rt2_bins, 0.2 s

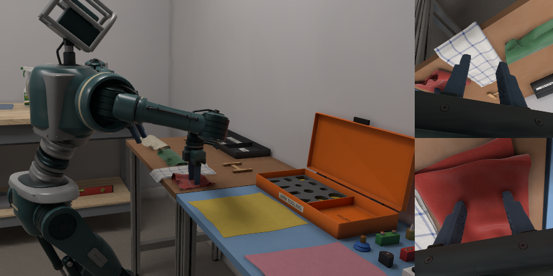R 424 -175 18, 0 1 -100, -31 -95 -1, 49. L 345 72 142, 41 -13 -90, 83 47 30, 36. Base. Camera -537 -1320 526, 65 73 -23, 75 -66 3

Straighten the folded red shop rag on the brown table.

0 128 128 125 128 128 128 141 128 128 128 128 128 128 172 128 128 128
